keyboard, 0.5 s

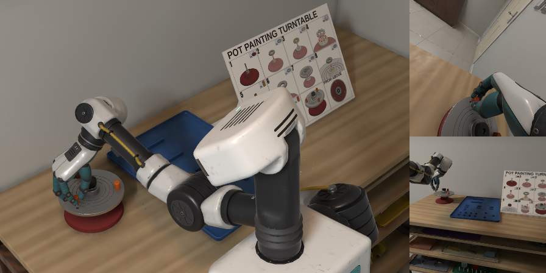R -299 1082 1153, 0 100 0, -87 0 -50, 4, tips 14 36 124, 24 54 126, 6 57 125, -10 43 56, -22 42 51. Base. Camera 1930, 0 62 79, 100 0 0

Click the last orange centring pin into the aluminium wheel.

> f8 x4 thumb 1 -1 1 middle 1 -1 -1
